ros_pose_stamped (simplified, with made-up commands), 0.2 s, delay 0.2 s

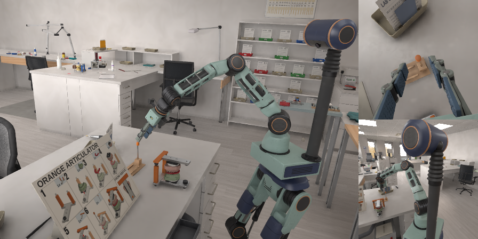R 672 -197 173, 36 -43 -83, -76 -65 0, 48. Base. Camera 925 1086 701, -31 -90 -32, -95 31 5
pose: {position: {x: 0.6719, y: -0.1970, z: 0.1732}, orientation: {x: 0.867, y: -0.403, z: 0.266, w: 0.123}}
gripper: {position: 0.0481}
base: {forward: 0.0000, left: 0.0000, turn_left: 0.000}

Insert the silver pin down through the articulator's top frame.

pose: {position: {x: 0.6847, y: -0.2127, z: 0.1460}, orientation: {x: 0.868, y: -0.405, z: 0.263, w: 0.115}}
gripper: {position: 0.0336}
base: {forward: -0.0002, left: -0.0001, turn_left: 0.000}
